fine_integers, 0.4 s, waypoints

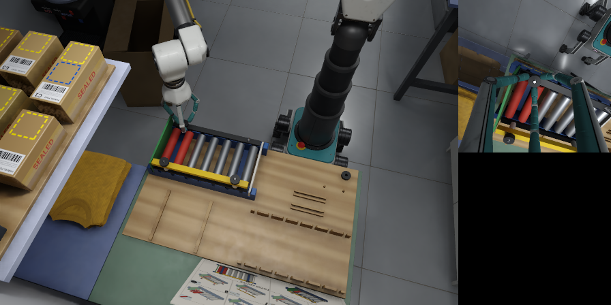R 397 -469 861, 0 0 -100, 11 99 0, 28, tips 0 -20 200, 18 10 199, -18 10 199. Base. Camera 952 -140 1765, -47 -15 -87, -27 96 -2
39721,-46922,86063,-1686,-31355,56,2792,0,-2024,19973,1791,1021,19925,-1761,994,19939,0,0,0

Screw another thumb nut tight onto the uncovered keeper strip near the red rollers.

39721,-46926,86053,-8826,-30105,21,859,0,-749,19513,295,188,19372,-262,104,19384,3,10,1
